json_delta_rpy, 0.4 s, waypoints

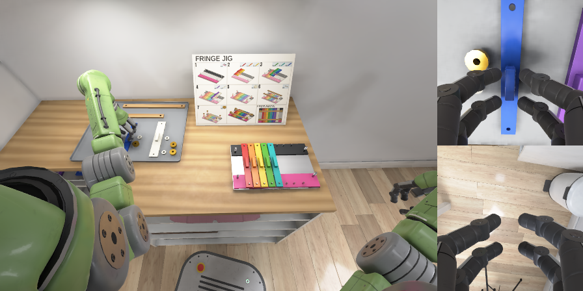R 423 -484 94, 0 0 -100, 91 42 -1, 18, tips 18 -17 147, 18 17 146, -18 17 146, -18 -17 146. L 504 521 39, 0 0 -100, -24 97 0, 18, tips 18 17 146, 18 -17 147, -18 -17 147, -18 17 146. Base. Camera 105 18 652, 58 14 -81, 24 -97 0

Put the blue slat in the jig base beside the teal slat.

{"right": {"position": {"x": -0.1, "y": -0.4, "z": -0.2}, "rotation": {"roll": 0.1, "pitch": -0.1, "yaw": 0.6}, "index": {"index_x": 0.0, "index_y": 0.9, "index_z": 0.5}, "middle": {"middle_x": 0.0, "middle_y": 0.9, "middle_z": 0.5}, "ring": {"ring_x": 0.0, "ring_y": -1.0, "ring_z": 0.5}}, "left": {"position": {"x": 0.0, "y": 0.1, "z": -7.9}, "rotation": {"roll": 0.1, "pitch": -0.1, "yaw": -0.5}, "thumb": {"thumb_x": 0.0, "thumb_y": -0.9, "thumb_z": -0.1}, "index": {"index_x": 0.0, "index_y": 0.4, "index_z": -0.1}, "middle": {"middle_x": 0.0, "middle_y": 0.3, "middle_z": -0.1}, "ring": {"ring_x": 0.0, "ring_y": -0.5, "ring_z": 0.0}}, "base": {"forward": -0.1, "left": -0.1, "turn_left": 0.0}}
